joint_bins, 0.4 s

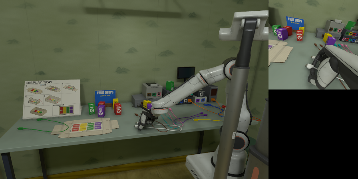R joints -60 2 129 -80 43 128, 430 416 825, 17 39 -91, 95 -30 5, 1, tips 25 49 154, 26 82 157, 9 61 93, -14 58 83, -30 58 75. Torso joints 344. Base. Camera -563 670 1391, 94 -21 -27, -21 -98 1

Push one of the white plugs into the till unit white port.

132 98 118 169 175 70 1 128 123 131 127 133 132 128 130 125 127 129 126 128 129 126 128 128 128 128
